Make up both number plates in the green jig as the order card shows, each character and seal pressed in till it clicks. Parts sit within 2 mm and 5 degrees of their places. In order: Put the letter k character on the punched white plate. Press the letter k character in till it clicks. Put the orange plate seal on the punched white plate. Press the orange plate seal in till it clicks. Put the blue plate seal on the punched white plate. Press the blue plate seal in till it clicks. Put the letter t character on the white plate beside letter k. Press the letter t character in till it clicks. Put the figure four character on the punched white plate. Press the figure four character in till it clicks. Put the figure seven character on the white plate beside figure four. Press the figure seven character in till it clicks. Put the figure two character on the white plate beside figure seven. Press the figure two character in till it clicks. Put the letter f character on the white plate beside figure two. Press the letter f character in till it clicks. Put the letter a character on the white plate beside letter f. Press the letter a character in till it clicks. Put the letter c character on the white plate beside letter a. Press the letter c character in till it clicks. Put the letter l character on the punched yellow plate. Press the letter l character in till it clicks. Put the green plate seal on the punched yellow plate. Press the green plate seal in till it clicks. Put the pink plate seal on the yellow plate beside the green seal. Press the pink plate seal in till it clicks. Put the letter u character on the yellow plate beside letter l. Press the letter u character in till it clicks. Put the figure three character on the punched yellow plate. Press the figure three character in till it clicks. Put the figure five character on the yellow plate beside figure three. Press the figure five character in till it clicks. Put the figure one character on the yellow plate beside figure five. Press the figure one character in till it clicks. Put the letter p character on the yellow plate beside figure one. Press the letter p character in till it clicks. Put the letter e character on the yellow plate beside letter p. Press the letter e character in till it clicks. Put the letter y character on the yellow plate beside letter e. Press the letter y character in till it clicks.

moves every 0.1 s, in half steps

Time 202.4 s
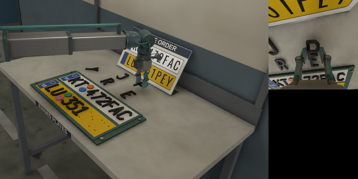C531 R517670551501600500558499419039e493613542

R411486403500494500500
R404494394499494502500
R401498391499494502500
R402500389499494502500
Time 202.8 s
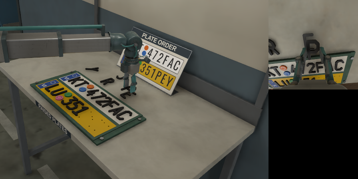C531 R503668536501600500561500420039e477611526

R401500391500492500500
R401500391500492500500
R401502391
R401502391499494502500
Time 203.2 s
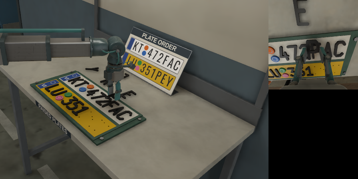C531 R486668517501600500564500423039e459611509

R401500391499494502500
R404502394500492500500
R415508405498494499500
R430516421
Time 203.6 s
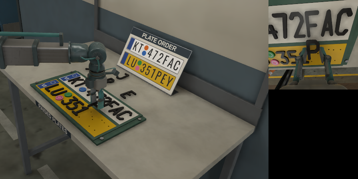C531 R469668499500600501567500426039e443611493

R450518446497496501500
R468516466
R485510483
R494506493500500500500
